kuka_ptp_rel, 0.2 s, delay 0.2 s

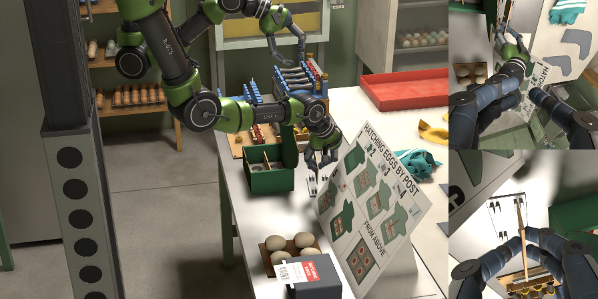R joints -23 13 67 -3 -43 -140, 552 27 104, -8 36 -93, -98 12 13, 0, tips 0 -8 145, 12 7 147, -12 7 146. L joints -18 -10 138 -5 -63 -152, 488 70 421, 40 -35 -85, 92 10 39, 11, tips 0 15 145, 12 -14 147, -12 -14 147. Torso joints 833. Base. Camera 129 -1533 1051, 9 87 -48, 99 -12 -4

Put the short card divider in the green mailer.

R: PTP_REL {A1 1.12, A2 -3.29, A3 10.76, A4 -1.70, A5 -8.29, A6 5.05}
R: GRIP(0.6)
L: GRIP(11.6)
